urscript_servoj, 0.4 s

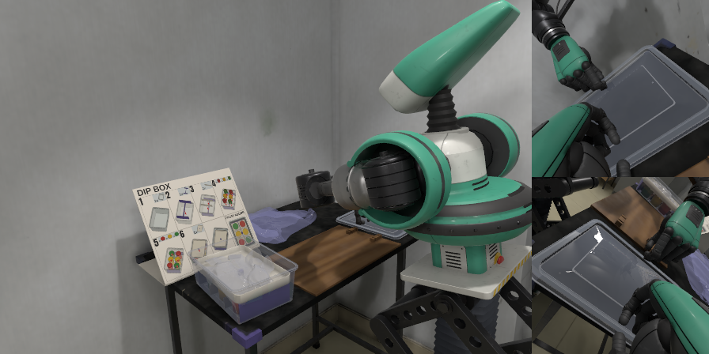R joints 63 75 -71 69 126 -80 -106, 436 -448 794, 0 3 -100, 1 100 3, 2, tips 18 34 106, 18 59 108, 6 44 66, -10 40 59, -21 39 54. L joints 82 -10 -93 60 91 -46 -26, 437 -265 811, 0 -1 -100, 0 100 -1, 11, tips 17 -29 106, 17 -65 108, 7 -43 74, -10 -40 66, -21 -39 59. Torso joints 224. Base. Camera -325 865 1341, 74 -63 -24, -66 -75 -5
servoj([1.0999, 1.3033, -1.2472, 1.2127, 2.2055, -1.3879, -1.8468]) # right
rq_move(249) # right
set_thumb([0.018, 0.034, 0.106]) # right
set_index([0.018, 0.059, 0.108]) # right
set_middle([0.006, 0.044, 0.066]) # right
set_ring([-0.010, 0.040, 0.059]) # right
set_little([-0.021, 0.039, 0.054]) # right
servoj([1.4302, -0.1787, -1.6284, 1.0443, 1.5957, -0.8081, -0.4452]) # left
rq_move(227) # left
set_thumb([0.017, -0.029, 0.106]) # left
set_index([0.017, -0.065, 0.108]) # left
set_middle([0.007, -0.043, 0.074]) # left
set_ring([-0.010, -0.040, 0.066]) # left
set_little([-0.021, -0.039, 0.059]) # left
set_torso([0.224])
set_base([0.000, 0.000, 0.0000])

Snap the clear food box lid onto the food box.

servoj([1.0969, 1.2929, -1.2483, 1.1826, 2.2057, -1.3965, -1.8658]) # right
rq_move(255) # right
set_thumb([0.018, 0.040, 0.103]) # right
set_index([0.019, 0.052, 0.104]) # right
set_middle([0.006, 0.045, 0.063]) # right
set_ring([-0.010, 0.041, 0.057]) # right
set_little([-0.021, 0.040, 0.052]) # right
servoj([1.3716, -0.1901, -1.6186, 1.0024, 1.5643, -0.7970, -0.4833]) # left
set_thumb([0.017, -0.028, 0.106]) # left
set_middle([0.006, -0.043, 0.074]) # left
set_ring([-0.010, -0.040, 0.067]) # left
